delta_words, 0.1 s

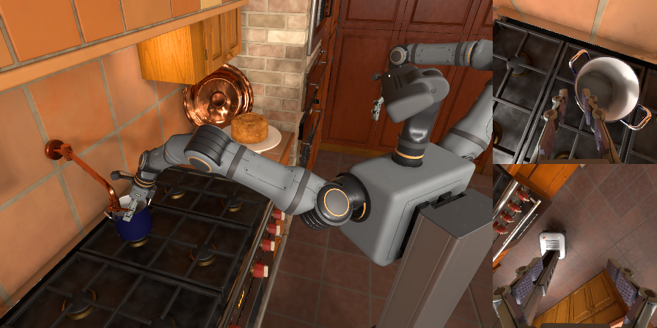R 527 497 1101, 0 100 0, 89 0 45, 106. L -401 722 816, -48 88 -2, -4 0 100, 26. Camera 900, 0 54 84, 100 0 0

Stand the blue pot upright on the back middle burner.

R right 1 tipaway 0 L right 48 up 40 near 18 tipaway 0 open 40
